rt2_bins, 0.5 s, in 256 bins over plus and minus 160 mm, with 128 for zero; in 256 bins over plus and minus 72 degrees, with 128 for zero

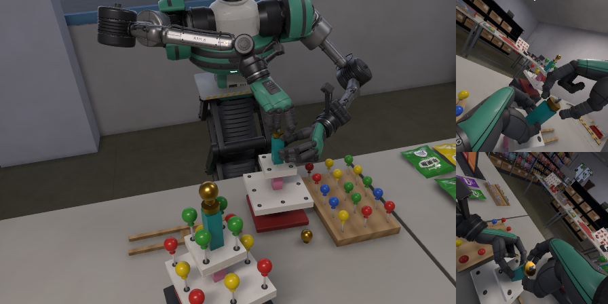R 504 -6 278, 0 -1 -100, 89 46 0, 34, tips 15 22 124, 24 71 126, 7 71 125, -10 39 64, -21 40 59. L 507 5 219, -5 -98 -21, -100 5 1, 21, tips 14 -28 124, 23 -63 126, 6 -64 125, -10 -43 56, -22 -42 51. Base. Camera 1254 -273 754, -82 15 -56, 21 98 -6

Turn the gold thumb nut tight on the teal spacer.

0 127 128 128 128 128 216 166 128 128 128 128 128 128 128 128 128 128 129 129 128 128 128 128 128 128 128 128 128 240 128 128 128 128 128 128 128 128 128 128 128 128 128 128 128 128 128 128
